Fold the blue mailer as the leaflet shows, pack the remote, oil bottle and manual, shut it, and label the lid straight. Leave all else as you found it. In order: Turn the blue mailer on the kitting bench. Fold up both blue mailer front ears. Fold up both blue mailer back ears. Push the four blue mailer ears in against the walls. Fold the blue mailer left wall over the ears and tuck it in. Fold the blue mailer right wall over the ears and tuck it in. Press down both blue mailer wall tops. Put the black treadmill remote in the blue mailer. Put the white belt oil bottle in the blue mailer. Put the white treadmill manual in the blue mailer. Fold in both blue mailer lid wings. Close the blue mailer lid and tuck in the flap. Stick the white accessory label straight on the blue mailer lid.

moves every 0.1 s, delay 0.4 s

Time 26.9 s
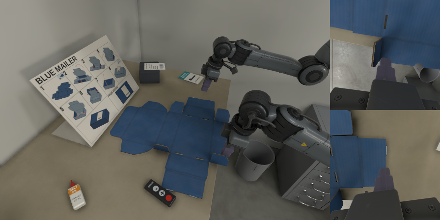C541 R548630439483598504509498600000e645591421 L553632349489599504529499596000e632597297

R472500501500507503500 L464509511
L463511509
R500500500500500501500 L464512509
L464512508
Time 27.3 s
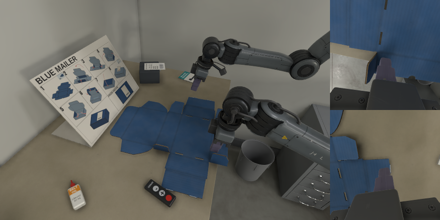C541 R529630441478597506523499597000e629582424 L539633355490599503526500596000e618595306

L469512506
L477512504
L489513502
L497512501
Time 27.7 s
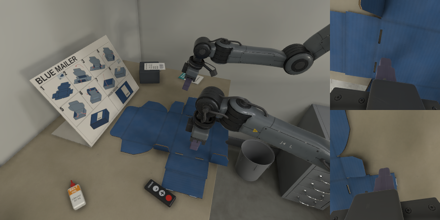C541 R525630441476597507526500596000e627581424 L523639359490600502526500597000e605590314

L502507507
L504505515
L507505522
L509505525
